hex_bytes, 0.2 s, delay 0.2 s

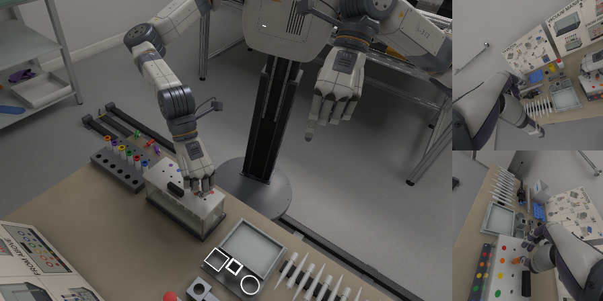R -11 624 488, -2 100 -3, 53 -1 -85, 16, tips 15 31 125, 24 62 125, 6 62 125, -10 41 66, -21 39 59. L 210 371 476, 0 100 0, 37 0 93, 72, tips 15 12 123, 16 -104 124, 5 -46 85, -11 -41 84, -22 -43 89. Camera 1593, 6 71 70, 100 -9 0

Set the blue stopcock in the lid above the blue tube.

7F27E47E6800800800D4280080080080080080080080080080080080080080080082380D81F80080080048C8007BB8068018488068008008007FF7F27F180A8027F2
